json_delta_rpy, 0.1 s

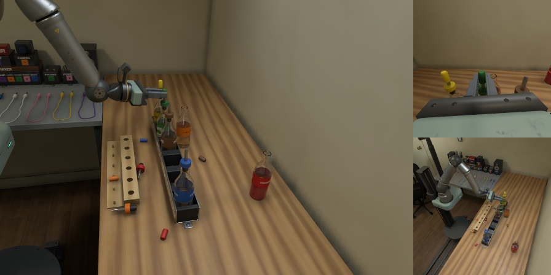R 660 124 220, 97 20 -17, 20 -98 0, 15. Base. Camera 516 -839 655, 27 80 -53, 96 -27 9

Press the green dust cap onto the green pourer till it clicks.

{"arm": {"position": {"x": 0.3, "y": 0.3, "z": -0.7}, "rotation": {"roll": 0.0, "pitch": 0.0, "yaw": -0.3}, "grip": 0.23}}
